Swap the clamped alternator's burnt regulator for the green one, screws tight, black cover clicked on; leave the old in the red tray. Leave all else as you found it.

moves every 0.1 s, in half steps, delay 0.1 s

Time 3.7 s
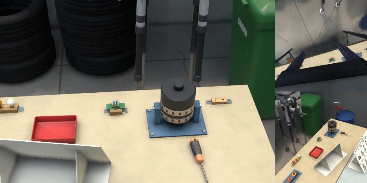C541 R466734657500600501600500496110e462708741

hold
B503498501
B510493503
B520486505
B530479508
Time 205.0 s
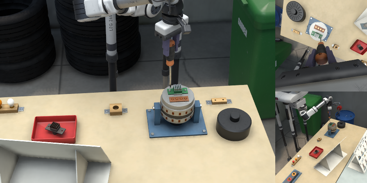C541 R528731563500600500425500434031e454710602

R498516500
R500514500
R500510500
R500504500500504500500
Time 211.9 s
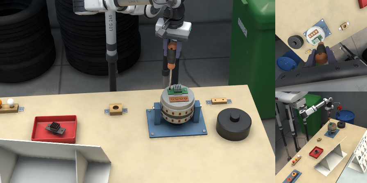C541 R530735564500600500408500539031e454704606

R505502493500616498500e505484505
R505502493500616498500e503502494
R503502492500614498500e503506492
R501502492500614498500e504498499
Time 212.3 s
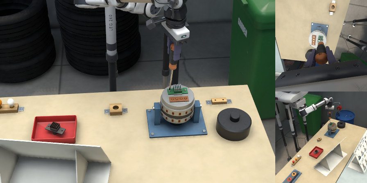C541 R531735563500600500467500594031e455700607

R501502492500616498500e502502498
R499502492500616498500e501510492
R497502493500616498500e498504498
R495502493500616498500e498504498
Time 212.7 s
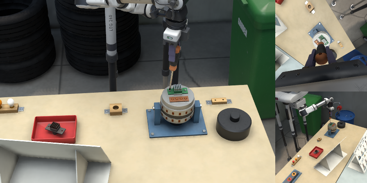C541 R531735562499600500548501588031e456700607

R495502495500616498500e497500504
R494502497500614498500e498502502
R494502499500614498500e496504501
R494502499500616498500e495500505
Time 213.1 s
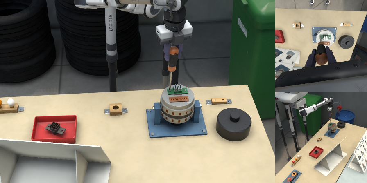C541 R530735560500600500597500523031e455700607

R494502501500616498500e493502503
R493502503500616498500e493500507
R493502503500616498500e493500507
R495502505500616498500e494496509
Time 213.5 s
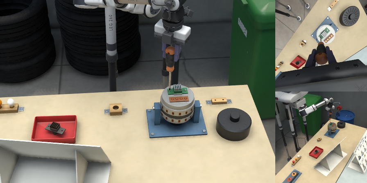C541 R528735561499600500582500443031e454700608

R497502506500614500500e493504503
R499502506500608500500
R499502504500570498500e497494508
hold
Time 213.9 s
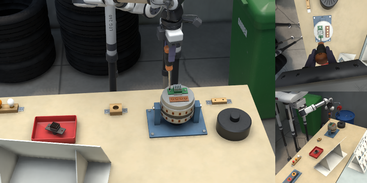C541 R527735562499600500515500401031e453699610

hold
R500502500500500500500
hold
R500500500
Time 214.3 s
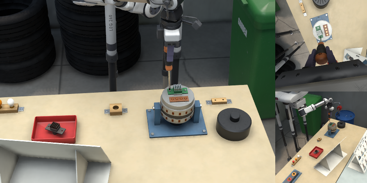C541 R527735562500600500503500400031e453698610

R500492500
R500484500500492500500
R501486496500450500500
R501494494500406500500e501540470
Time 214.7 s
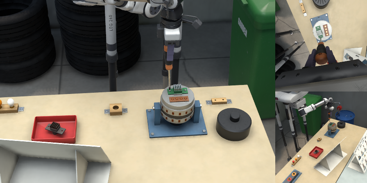C541 R527734562500600500505500400031e453698610

R504500490500384500500
R505500493500380500500e508546465
R507500495500378502500e507522481
R507500497500378502500e507504491
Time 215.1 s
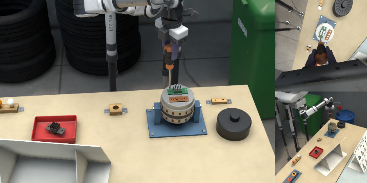C541 R528733561500600500572500431031e454707603

R508500499500378502500e507500495
R508500499500380500500e505498497
R508500501500380500500e504496499
R508500503500378500500e502494500
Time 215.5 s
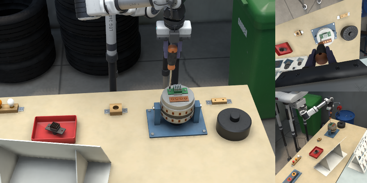C541 R530733560500600500599500512031e456708602

R507500505500378500500e502498500
R505500507500378502500e502502498
R505500509498378502500e500500500
R503500509498378500500e498506498
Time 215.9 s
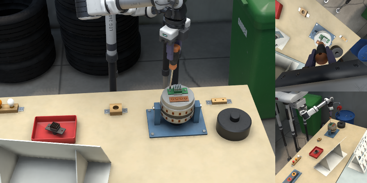C541 R531733561500600500554500584031e456708602

R501498508500378500500e495500503
R497500508500378502500e497496506
R497500508500378502500e495496505
R495500507500378500500e493498507
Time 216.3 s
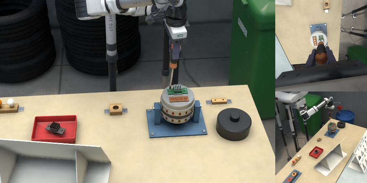C541 R531733563500600500469500595031e456708602

R493500505500380500500e493502505
R491500505500380502500e493506503
R491500503500378502500e495498505
R494500501500386500500e493498507
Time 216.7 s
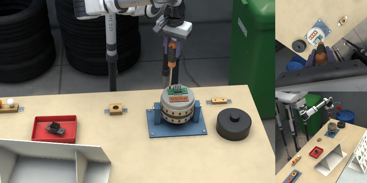C541 R530733564500600500407500537031e454708603

R496506499500426500500e493494509
R498512500e494490511
R500510500e494492509
R500504500500504500500
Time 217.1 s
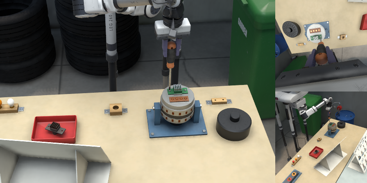C541 R529735564500600500401500483031e453707605

R502502500500526500500
R504502501500554500500
R506502499500584500500
R508502499500604500500
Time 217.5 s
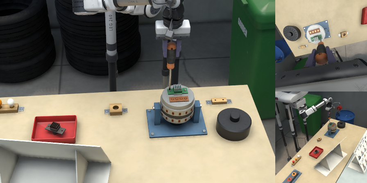C541 R529735564500600500400500502031e453705606

R509502497500614498500e507480509
R507502495500616498500e505498497
R505502493502616498500e505498497
R505502493500616498500e505502495
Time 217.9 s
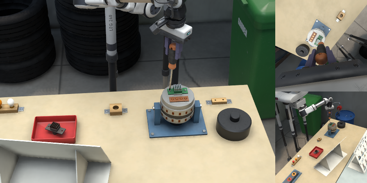C541 R531735564499600499431500573031e454700608

R503502492500616498500e504498499
R501502492500614498500e503500496
R499502492500614498500e501508492
R499502492500616500500e501506496
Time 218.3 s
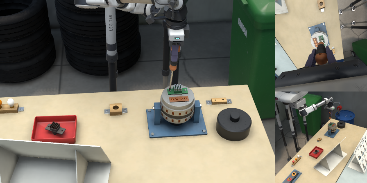C541 R531735562500600500508500600031e455700607

R497502493500616498500e500502500
R497502493500616498500e498502500
R495502495500616498500e497498504
R494502497500616498500e496504501
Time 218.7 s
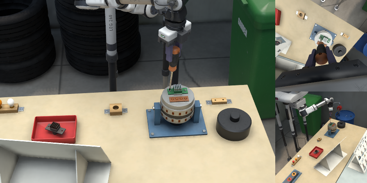C541 R531735561500600500580500560031e455700607

R492502499500614498500e493502505
R492502499500614498500e493502505
R494502501500616498500e493502505
R493502503500616500500e495498507
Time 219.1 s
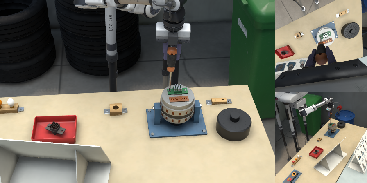C541 R529735560500600500598500482031e455700608

R495502505500616500500e493502505
R495502505500616498500e493498509
R495502505500616498500e493504503
R497502506500608498500e493502505
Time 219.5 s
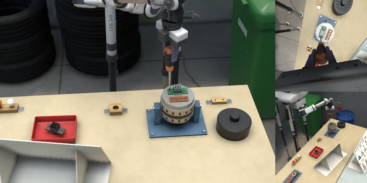C541 R528735561499600500552500415031e454700609

R499502504500568500500
R500502502500526500500
hold
R500502500
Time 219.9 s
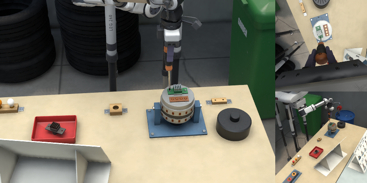C541 R527735562500600500503500400031e453699610

hold
R500492500
R500484500500492500500
R501486496500450500500
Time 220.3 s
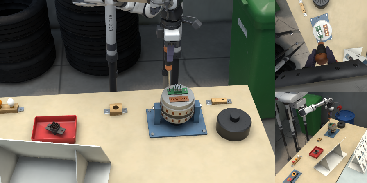C541 R527734562500600500503500400031e453699610

R501494494500406500500
R504502490500384500500e504552462
R505502493500380500500e506536473
R507500495500378502500e509516483
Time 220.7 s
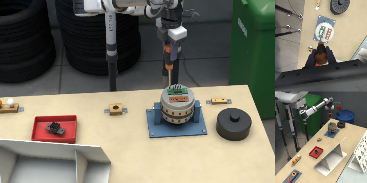C541 R528734561500600500564500423031e454706605

R509498497498378502500e507496497
R508500499500378502500e507498495
R508500499500380500500e505498497
R508500501500378500500e505498497
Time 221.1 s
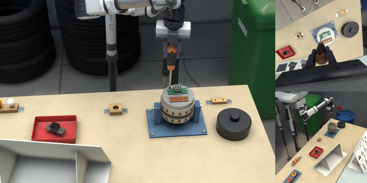C541 R530733560499600500600501501031e455708602

R508500503500378500500e503502496
R507498507500378502500e502500498
R505500507500380502500e503504496
R503500507500378500500e500498502
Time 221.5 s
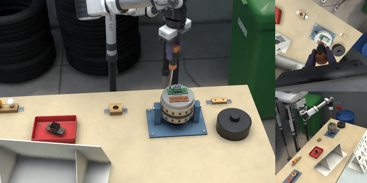C541 R531733561500600500563500578031e456708602

R503500509500378500500e498502500
R501500508498378500500e496502501
R499500508500378500500e495496507
R495500507500378502500e494494509
